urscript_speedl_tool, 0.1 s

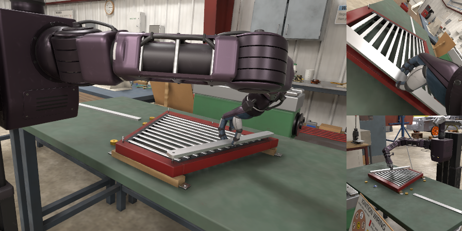R 187 254 682, -3 100 -2, -59 0 80, 25, tips 13 19 105, 20 57 106, 4 57 105, -9 36 47, -18 35 43. Base. Camera 335, 2 27 96, 100 -7 0

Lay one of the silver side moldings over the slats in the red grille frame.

speedl(in_tool([0.000, 0.019, 0.012, 0.00, 0.00, 0.00]), a=5)
rq_move(224)
set_thumb([0.000, 0.000, 0.000])
set_index([0.000, 0.000, 0.000])
set_middle([0.000, 0.000, 0.000])
set_ring([0.000, 0.000, 0.000])
set_little([0.000, 0.000, 0.000])
set_base([0.000, 0.000, 0.00])
